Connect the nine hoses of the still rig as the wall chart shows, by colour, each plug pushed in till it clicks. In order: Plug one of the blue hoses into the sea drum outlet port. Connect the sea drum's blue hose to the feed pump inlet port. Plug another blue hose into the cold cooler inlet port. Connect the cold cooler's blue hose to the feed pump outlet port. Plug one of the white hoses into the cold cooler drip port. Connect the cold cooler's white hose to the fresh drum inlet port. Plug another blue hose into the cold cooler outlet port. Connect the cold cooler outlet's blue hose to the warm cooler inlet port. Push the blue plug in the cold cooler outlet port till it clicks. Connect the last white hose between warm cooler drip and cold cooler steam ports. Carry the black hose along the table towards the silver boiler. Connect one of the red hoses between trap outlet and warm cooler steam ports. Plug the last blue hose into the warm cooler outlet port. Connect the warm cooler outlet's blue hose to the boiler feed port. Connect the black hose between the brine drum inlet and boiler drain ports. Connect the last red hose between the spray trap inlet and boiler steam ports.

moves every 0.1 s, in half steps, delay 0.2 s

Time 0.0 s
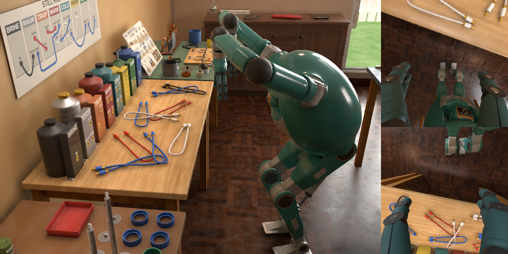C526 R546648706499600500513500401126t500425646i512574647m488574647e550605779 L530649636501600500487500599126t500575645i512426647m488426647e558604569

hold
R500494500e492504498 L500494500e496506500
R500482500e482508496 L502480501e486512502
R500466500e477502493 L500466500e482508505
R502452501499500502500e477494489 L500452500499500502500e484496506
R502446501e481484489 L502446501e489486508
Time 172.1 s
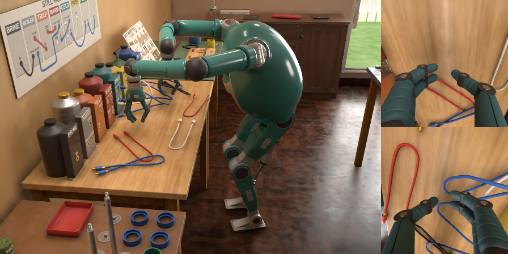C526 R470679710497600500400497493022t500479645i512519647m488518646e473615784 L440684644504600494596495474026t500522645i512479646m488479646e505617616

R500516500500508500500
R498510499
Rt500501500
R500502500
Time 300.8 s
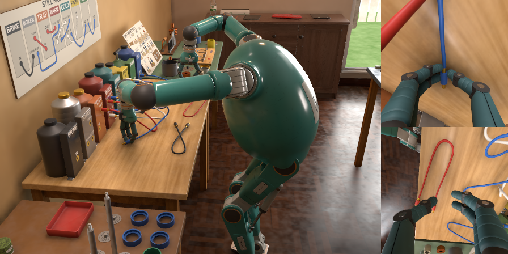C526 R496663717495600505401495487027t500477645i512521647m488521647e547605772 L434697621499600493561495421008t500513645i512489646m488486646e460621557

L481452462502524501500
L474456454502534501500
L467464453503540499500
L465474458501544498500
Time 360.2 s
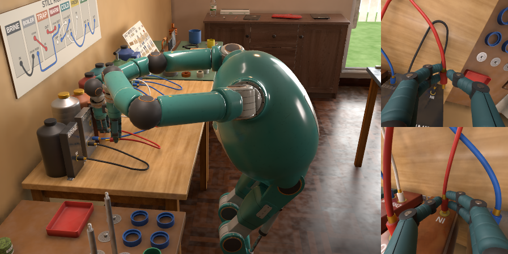C526 R407683626503592539492539408007t500487645i512510646m488513647e463621649 L432663561495600499515500401007t500512644i512489646m488486646e469608495

R483500503
R480500504 L497500501
R478500505
R475500506
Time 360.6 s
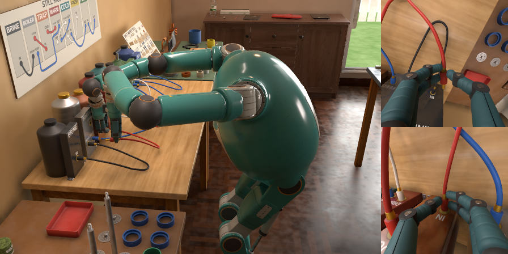C526 R406683626504592539491539408007t500488644i512510646m488513647e463621647 L432662561495600499515500401007t500512644i512489646m488486646e469608495

hold
hold
R482498505
hold
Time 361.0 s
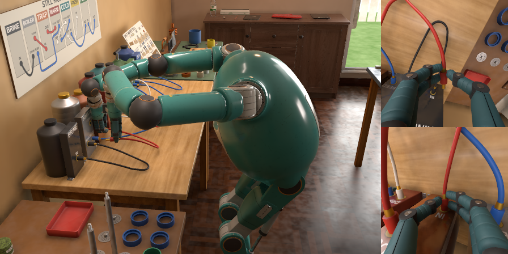C526 R405683626504592539492539408007t500488644i512510646m488513647e464622644 L432662562495600499515500401007t500512644i512489646m488486646e468608496

R483498503t500530481i500476487
R490498502t500522487i500483491m500481490
R497498501t500505497i500498498m500496497
R500498500499500502500t500492501i500509500m500507500
Rt500490501i500511500m500509500
Rt500489502i500511501m500509501
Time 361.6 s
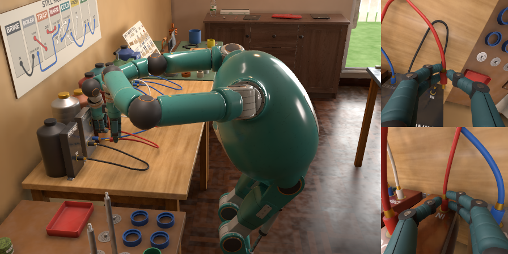C526 R405683626503592539491539408009t500487644i512512646m488514646e463621646 L432662562495600499515500401007t500512644i512489646m488486646e468608496

Rt500494501i500506501m500505500
Rt500498500i500502500m500501500
Rt500501500
R500498500i500499500
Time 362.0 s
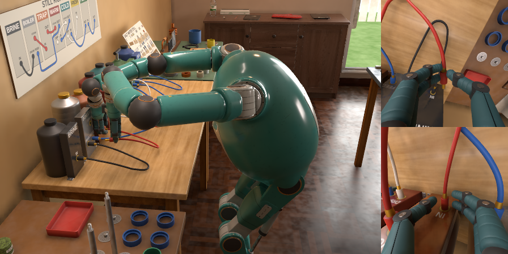C526 R405683626503592539491539408028t500477645i512522646m488522646e463621647 L432663562495600499515500401007t500512644i512489646m488486646e468608496

R501486494500502500500e501486494
R504468487
R517440475500502500500
R533418469498506499500
R548410483492510503500e500442549
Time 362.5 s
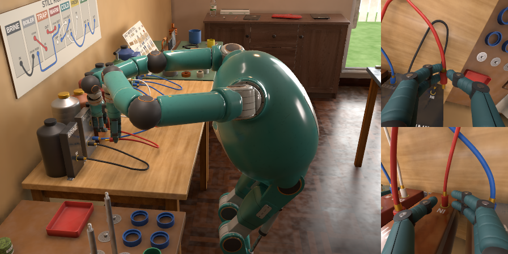C526 R406676623503592539490539408026t500478646i512521647m488521646e463617646 L432663562495600499515500401007t500512644i512489646m488486646e468608496

R561416508485512504500e505434589
R570424534478516505500e518436622 L499500511500502500500
R574432558470518507500 L498500521500504500500
R570442579467520508500 L495498542500506500500
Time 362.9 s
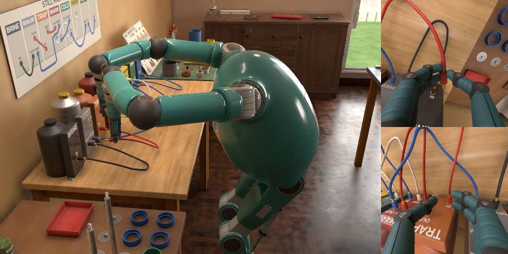C526 R419657623502596528480528406026t500478646i512521647m488521646e465603664 L432663562495600499514500401007t500512644i512489646m488486646e468608496

R566458597467520508500 L491498564501510498500
R560472609473520509500 L485496580501512498500
R553484615484518506500 L486498584499512497500e472498575
R548492617492518503500e591494600 L484500583498512499500e476496582
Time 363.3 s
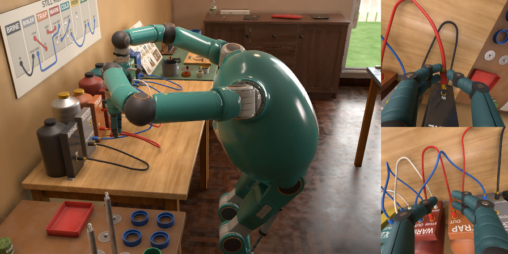C526 R433648642496600506466504406026t500478646i512521647m488521646e480600698 L430662575496600500507500400007t500512644i512489646m488486646e463609507

R543496617496516500500e591492582 L477502582500514500500e480502582
R540496618498516499500e589492568 L468506578501518498500e485508582
R538502614501516498500e586496556 L458514568501520498500e489512581
R534500599501514498500 L452514552500518500500e495508573
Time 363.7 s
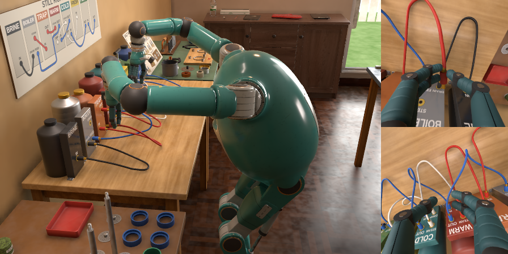C526 R443646668495600502454499411026t500478646i512521647m488521646e500598718 L424663593498600500496500400007t500512644i512489646m488486646e458609526

R528500578501510498500 L456514536500514500500
R519500556501508498500 L463514522500510500500
R511500537 L472510511
R506498521502502501500 L482504505502502501500
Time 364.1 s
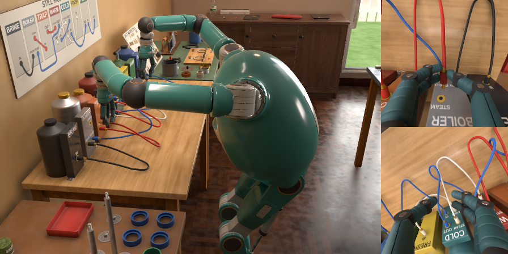C526 R450646687496600502446500416026t500478646i512521647m488521646e514597726 L415666602499600500485500401007t500512644i512489646m488486646e457611540

R502500510
R501500503 L498500499
hold
hold
